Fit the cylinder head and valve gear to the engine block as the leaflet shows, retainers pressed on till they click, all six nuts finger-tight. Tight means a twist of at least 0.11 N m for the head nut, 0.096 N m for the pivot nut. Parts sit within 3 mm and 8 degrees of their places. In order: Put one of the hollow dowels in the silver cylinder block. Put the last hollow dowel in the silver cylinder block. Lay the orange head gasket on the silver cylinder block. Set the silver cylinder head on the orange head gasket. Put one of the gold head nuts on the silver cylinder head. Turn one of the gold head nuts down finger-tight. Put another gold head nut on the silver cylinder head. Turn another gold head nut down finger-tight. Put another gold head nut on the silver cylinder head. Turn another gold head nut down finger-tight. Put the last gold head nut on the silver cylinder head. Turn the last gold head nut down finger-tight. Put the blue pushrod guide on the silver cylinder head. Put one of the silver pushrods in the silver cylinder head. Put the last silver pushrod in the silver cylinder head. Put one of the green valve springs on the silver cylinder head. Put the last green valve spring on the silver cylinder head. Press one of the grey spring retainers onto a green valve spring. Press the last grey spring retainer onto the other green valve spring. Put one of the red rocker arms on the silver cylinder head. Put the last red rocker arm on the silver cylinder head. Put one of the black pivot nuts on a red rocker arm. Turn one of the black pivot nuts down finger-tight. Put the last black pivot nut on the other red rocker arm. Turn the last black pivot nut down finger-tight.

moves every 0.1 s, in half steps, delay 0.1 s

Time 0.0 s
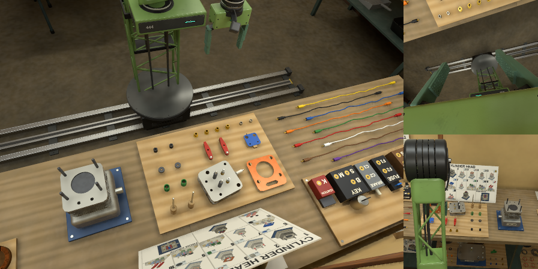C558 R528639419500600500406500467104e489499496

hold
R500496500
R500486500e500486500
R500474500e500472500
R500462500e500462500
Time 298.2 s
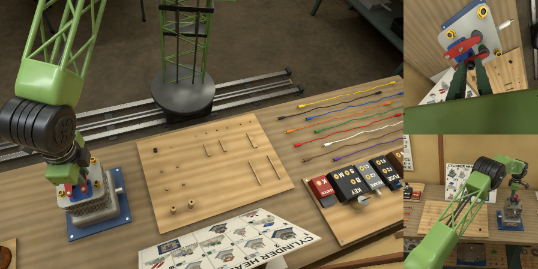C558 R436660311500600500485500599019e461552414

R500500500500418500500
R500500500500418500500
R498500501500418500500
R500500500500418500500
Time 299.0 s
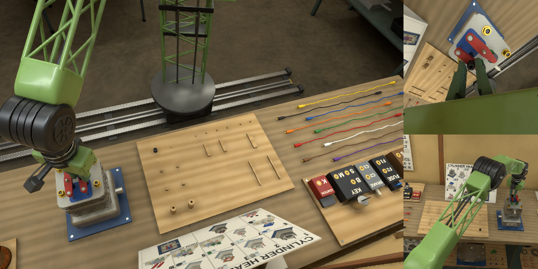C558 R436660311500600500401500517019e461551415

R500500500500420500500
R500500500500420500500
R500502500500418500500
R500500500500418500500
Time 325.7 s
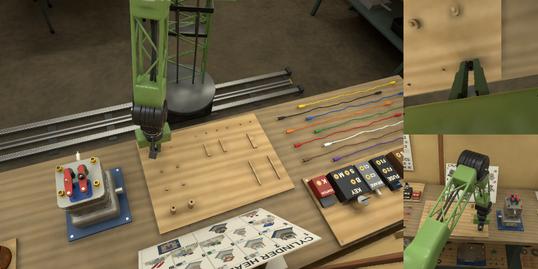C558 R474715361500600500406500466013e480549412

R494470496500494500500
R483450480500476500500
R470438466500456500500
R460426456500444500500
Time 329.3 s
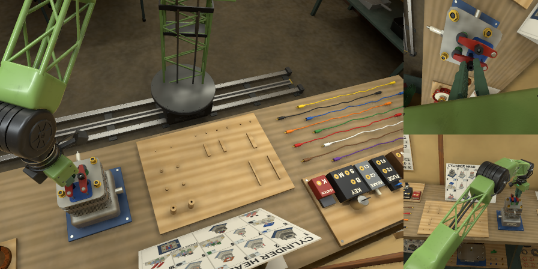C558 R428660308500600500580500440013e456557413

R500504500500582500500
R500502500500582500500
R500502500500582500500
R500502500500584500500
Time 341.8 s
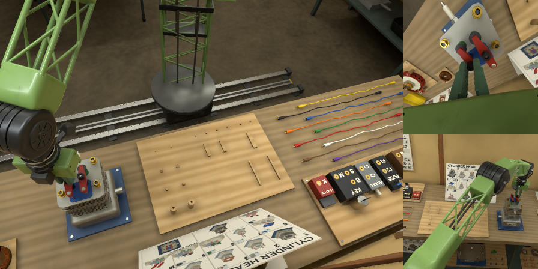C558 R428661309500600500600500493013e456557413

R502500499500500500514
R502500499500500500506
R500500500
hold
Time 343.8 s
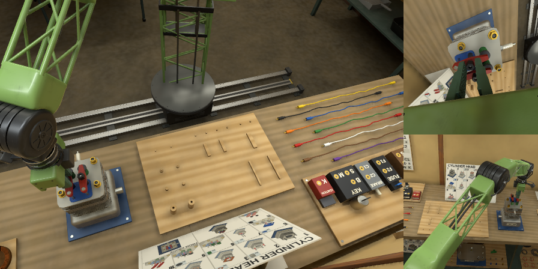C558 R428661309500600500460500592019e456557413

R500500500500418500500
R500500500500418500500
R500500500500418500500
R500500500500418500500
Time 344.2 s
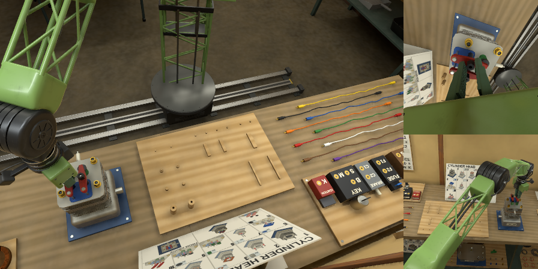C558 R428661309500600500418500558019e456557413

R500500500500418500500
R500500500500420500500
R500500500500420500500
R500500500500418500500
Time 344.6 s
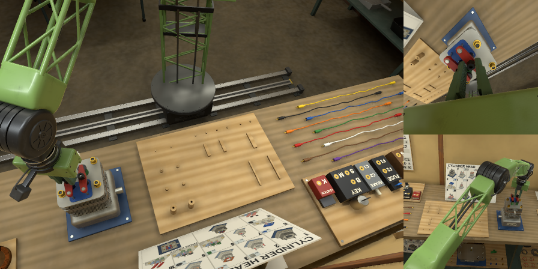C558 R428661309500600500400500499019e456557413

R500500500500418500500
R500500500500418500500
R500500500500418500500
R500500500500418500500
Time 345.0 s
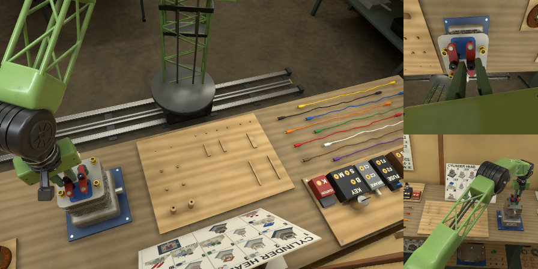C558 R428661309500600500419500441019e456557413

R500500500500418500500
R500500500500418500500
R500500500500418500500
R500500500500418500500
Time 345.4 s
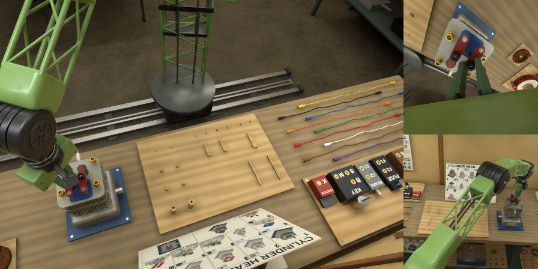C558 R428661309500600500469500405019e456557413

R500500500500418500500
R500500500500418500500
R500500500500434500500
R500500500500468500500
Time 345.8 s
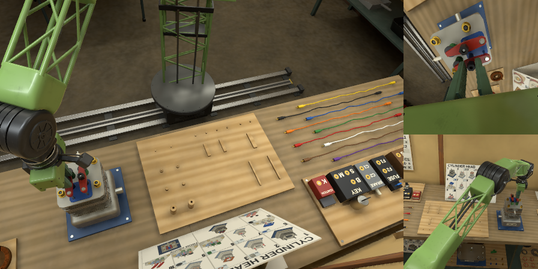C558 R428661309500600500530500405019e456557413

R500500500500492500500
hold
hold
R500500500500500500481
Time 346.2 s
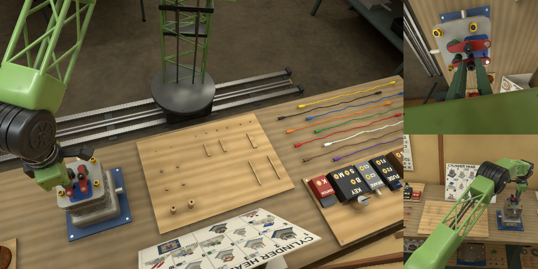C558 R428661309500600500544500410019e456557413

hold
hold
hold
hold
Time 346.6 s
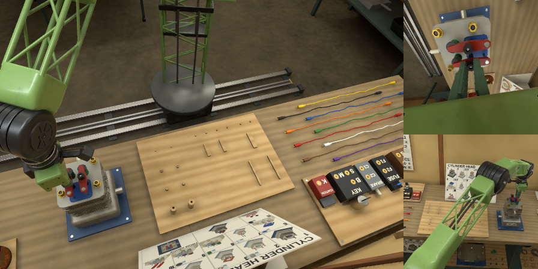C558 R428661308500600500544500410013e456557413

hold
R500500500500516500500
R500500500500548500500
R500500500500574500500
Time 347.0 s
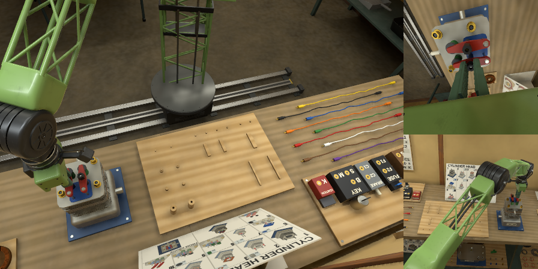C558 R428661308500600500529500404013e456558413

R500500500500582500500
R500500500500582500500
R501500502500582500500
R499500503500582500500
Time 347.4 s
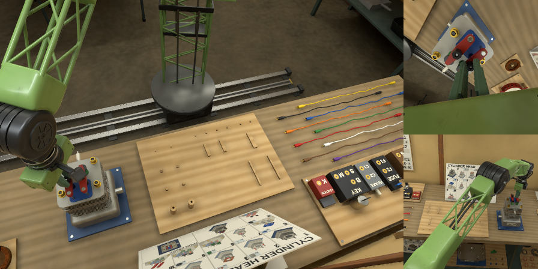C558 R428661308500600500467500405013e456557413

R499500503500582500500
R499500503500582500500
R501500502500582500500
R501500502500582500500
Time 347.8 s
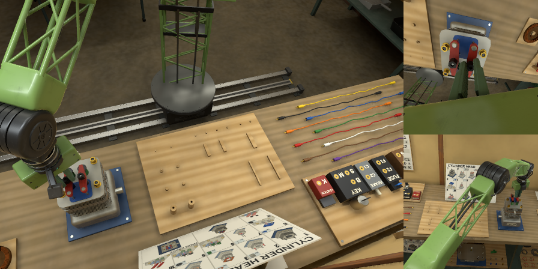C558 R428661308500600500423500436013e456557413

R501500502500582500500
R499500503500582500500
R501500504500580500500
R501500504500580500500
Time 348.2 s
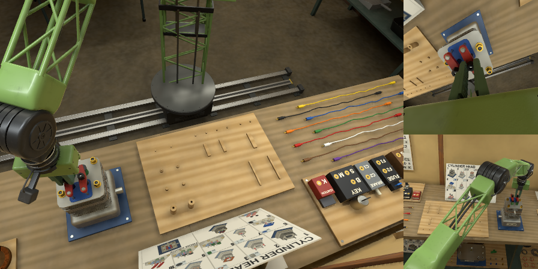C558 R428661308500600500400500493013e456557413

R501500504502582499500
R501500504502582499500
R501500504502582499500
R501500504500582500500
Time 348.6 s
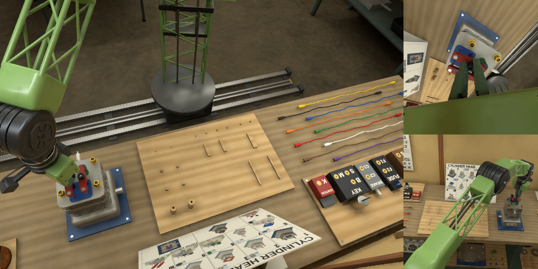C558 R428661308500600500415500552013e456557413

R501500504500582500500
R503500503502582499500
R503500503502582499500
R503500501500582500500
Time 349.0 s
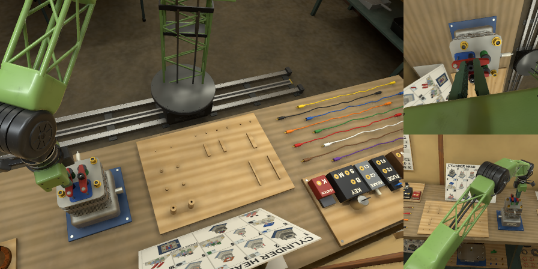C558 R427661308500600500469500595013e456557413

R503500501500582500500
R503500501500582500500
R503500501500582500500
R503500501500582500500
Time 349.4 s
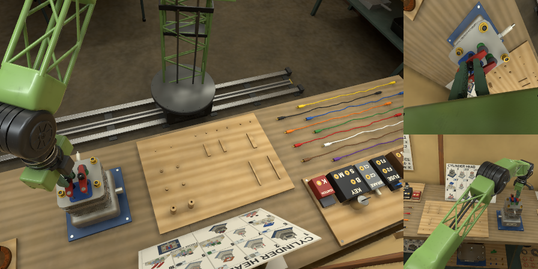C558 R427661308500600500531500595013e456558413

R503500501500580500500
R503500501500580500500
R503500501500582500500
R502500499500582500500
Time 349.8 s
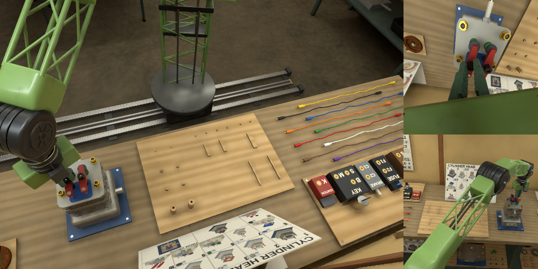C558 R427661308500600500575500566013e456557413

R502500499500582500500
R502500499500582500500
R502500499500580500500
R502500499500554500500
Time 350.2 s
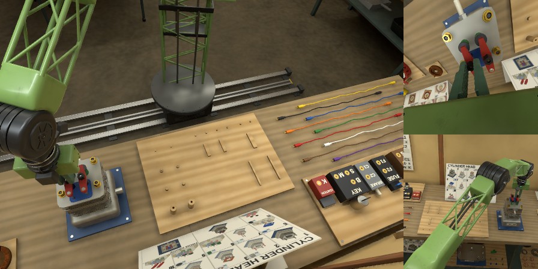C558 R428661309500600500600500510013e456558413

hold
R502500499500504500500
hold
hold
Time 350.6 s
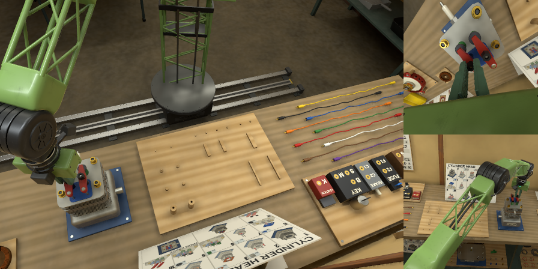C558 R428661309500600500600500493013e456558413

R500500500500498500514
R500500500500498500506
hold
hold
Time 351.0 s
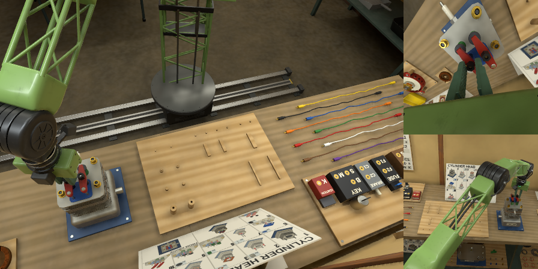C558 R428661309500600500600500493019e456558413

R500500500500498500500
R500500500500472500500
R500500500500440500500
R500500500500422500500
R500500500500418500500
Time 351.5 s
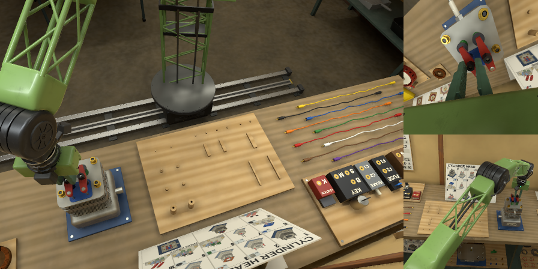C558 R428661309500600500599500516019e456558413

R500500500500420500500
R500500500499420498500
R500500500499418498500
R500500500500418500500
